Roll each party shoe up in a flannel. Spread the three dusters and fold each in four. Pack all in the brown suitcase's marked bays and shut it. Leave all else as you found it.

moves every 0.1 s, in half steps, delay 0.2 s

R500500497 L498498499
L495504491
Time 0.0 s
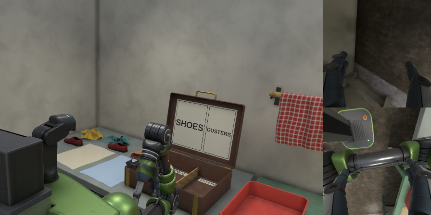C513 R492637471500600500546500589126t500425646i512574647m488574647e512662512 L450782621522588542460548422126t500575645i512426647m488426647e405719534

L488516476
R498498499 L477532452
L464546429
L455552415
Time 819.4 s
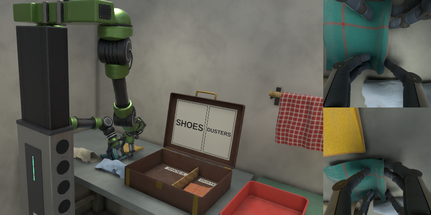C513 R451685677490599492578503437029t500477645i512524647m488522647e458596592 L437685659505599515578506438030t500524645i512477646m488476646e356606609

Rt500505500i500495500m500495500 L494504501t500495500i500504500m500504500
R493502499t500505500i500495500m500495500 L494504501t500495500i500504501
R494502501t500505500i500495500m500495500 L493504502t500495500i500504501m500504501
R493504502t500505500i500495500m500495500 Lt500494500i500505500
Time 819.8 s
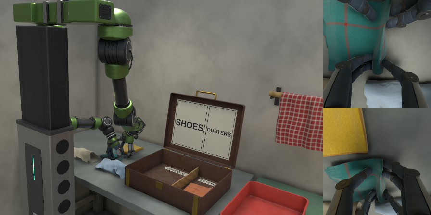C513 R451685678490599492578503437019t500482645i512521647m488517647e458596593 L436685660505599515578506438021t500519646i512482646m488480646e356606609

R493504502t500505500i500495500m500495500 L493506502t500494500i500506500m500504501
Rt500505500i500495500m500495500 L493506502t500494499i500506499m500504500
R494504501t500505500i500495500m500494500 L493506502t500493499i500506499m500504500
R494504501t500506500i500495500m500493500 L494504501t500494499i500506499m500504500
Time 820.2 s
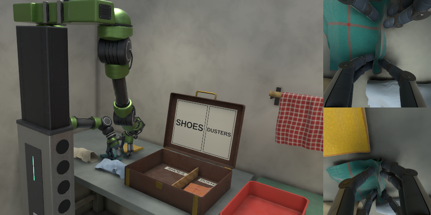C513 R450685679490599492578503437010t500487646i512517647m488512647e458596594 L435685660505599515578506438012t500514646i512486647m488484646e356606609

R494502501t500502500i500494500m500492499 Lt500494500i500506500
Rt500501499i500493499m500497498 L496506499t500499500m500503501
R497504498i500492499 Lt500499499i500507499m500503501
Ri500492499 Li500502499m500504501
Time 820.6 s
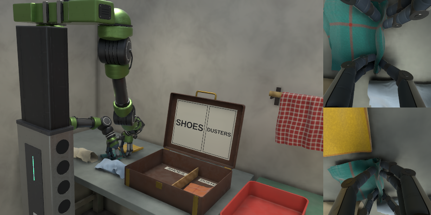C513 R449684679489599492578503437007t500489647i512515648m488511649e458595594 L435685661505599515578506438005t500510646i512489647m488487646e356606608

Ri500493499 Lt500496498i500504498m500499500
Ri500493499 L500506497t500490497i500507497m500503499
Ri500493499 L500504497t500486494i500511495m500506497
Ri500493499 Lt500484493i500513495m500509497
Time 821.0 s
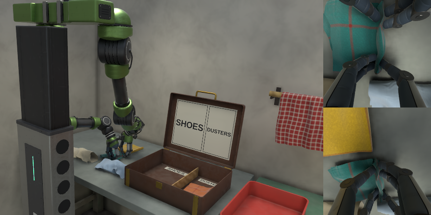C513 R449685679489599492578503437005t500488646i512510648m488511647e458595594 L434685661505599515578506438005t500511646i512491648m488489646e356606608

Ri500492499 L497504498
Ri500492499 L497506498
Rt500506497i500494497m500495498
Rt500511495i500491495m500491497
Rt500516493i500488494m500488495
